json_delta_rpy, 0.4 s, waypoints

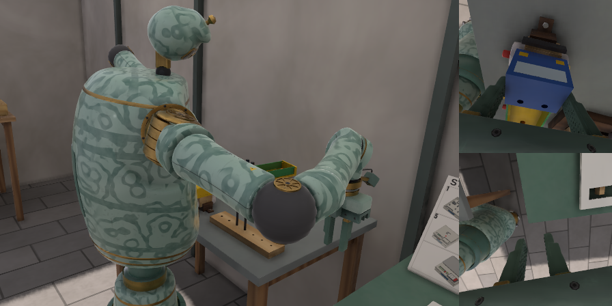R 400 -330 221, 0 0 -100, 50 -86 0, 26. L 149 504 108, 14 -32 -94, 92 40 0, 76. Base. Camera -21 -1001 658, 24 92 -31, 97 -24 4

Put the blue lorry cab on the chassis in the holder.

{"right": {"position": {"x": 0.1, "y": -0.4, "z": 0.0}, "rotation": {"roll": 0.1, "pitch": 0.0, "yaw": 0.0}}, "left": {"position": {"x": 0.1, "y": -0.4, "z": -0.2}, "grip": 0.81}, "base": {"forward": 0.2, "left": 0.0, "turn_left": 0.0}}
